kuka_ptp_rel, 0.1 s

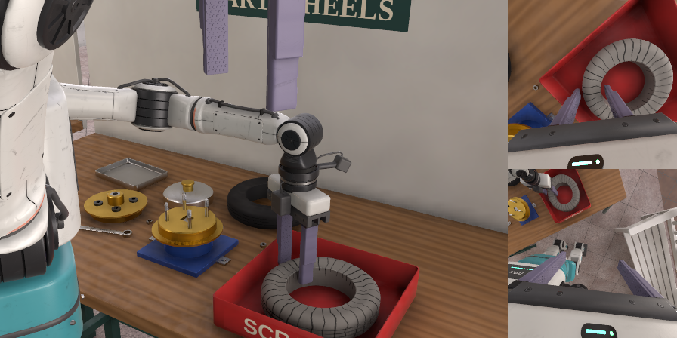R joints -2 138 47 93 148 -115 40, 280 -277 492, 0 0 -100, 0 -100 0, 128. L joints 78 9 -83 68 77 -90 61, 529 28 42, 0 0 -100, 6 -100 0, 60. Torso joints 362. Base. Camera 53 -747 620, 41 82 -39, 90 -44 1

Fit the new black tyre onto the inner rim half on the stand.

L: PTP_REL {A1 0.43, A2 -0.01, A3 0.32, A4 0.13, A5 0.24, A6 -0.55, A7 0.08}
